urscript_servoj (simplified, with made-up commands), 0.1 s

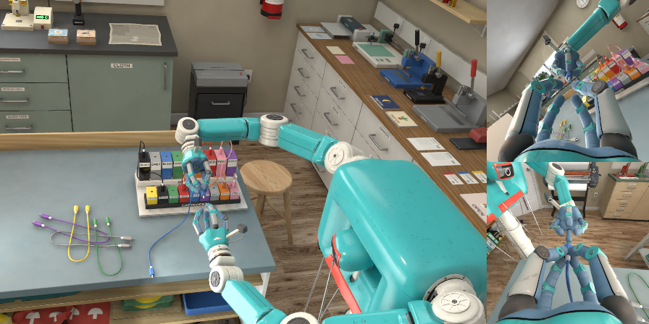R joints 34 73 -27 78 147 -90 47, 431 -361 238, -8 94 -34, 72 -18 -67, 6, tips 0 -10 123, 10 0 122, 0 10 123, -10 0 123. L joints 68 -2 -80 57 -134 -31 -68, 426 -280 218, 8 -96 26, -100 -8 0, 20, tips 0 17 123, 19 0 123, 0 -16 123, -15 0 123. Torso joints 511. Base. Camera 688 744 1123, -26 -78 -56, -96 24 12
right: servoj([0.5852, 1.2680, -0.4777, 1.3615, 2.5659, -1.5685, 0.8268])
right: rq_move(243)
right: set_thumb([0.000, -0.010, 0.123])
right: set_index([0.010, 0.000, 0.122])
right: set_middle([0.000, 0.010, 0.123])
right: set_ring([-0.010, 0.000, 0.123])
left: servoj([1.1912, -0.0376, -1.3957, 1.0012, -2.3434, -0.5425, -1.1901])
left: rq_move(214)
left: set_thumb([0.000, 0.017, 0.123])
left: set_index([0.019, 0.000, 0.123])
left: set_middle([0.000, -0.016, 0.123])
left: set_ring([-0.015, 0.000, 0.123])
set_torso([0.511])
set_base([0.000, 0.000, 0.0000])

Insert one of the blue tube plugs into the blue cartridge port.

right: servoj([0.6311, 1.3674, -0.5105, 1.3303, 2.3901, -1.6327, 0.8231])
right: rq_move(255)
right: set_thumb([0.000, 0.019, 0.099])
right: set_index([-0.027, 0.000, 0.087])
right: set_middle([-0.001, -0.029, 0.085])
right: set_ring([0.029, 0.000, 0.084])
left: servoj([1.1463, 0.0455, -1.3921, 1.1149, -2.3450, -0.5247, -1.2249])
left: rq_move(195)
left: set_thumb([0.000, 0.021, 0.123])
left: set_index([0.022, 0.000, 0.123])
left: set_middle([0.000, -0.022, 0.123])
left: set_ring([-0.022, 0.000, 0.123])
set_base([0.000, 0.000, -0.0001])
